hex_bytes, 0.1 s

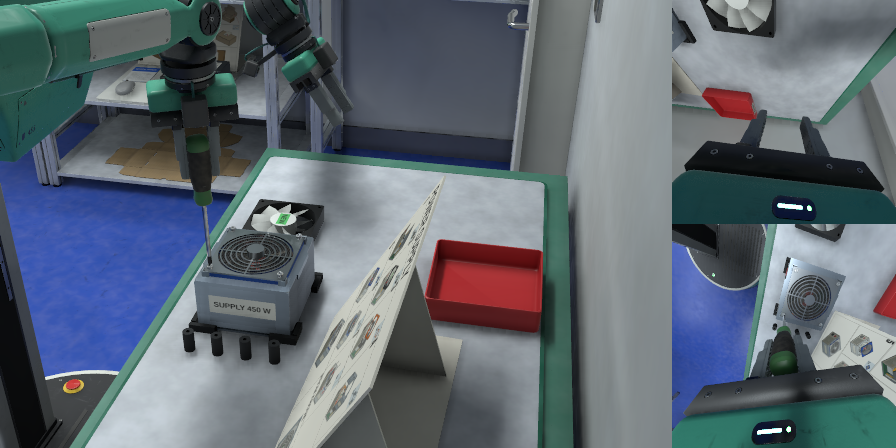R -185 526 1026, 1 100 0, 97 -1 23, 29. L 5 593 1360, 54 82 -17, 30 0 95, 50. Base. Camera 795, 0 52 86, 100 0 0

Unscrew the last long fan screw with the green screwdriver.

7FC7FC7FD807805AA0FFD8008008008008008008B9800800800
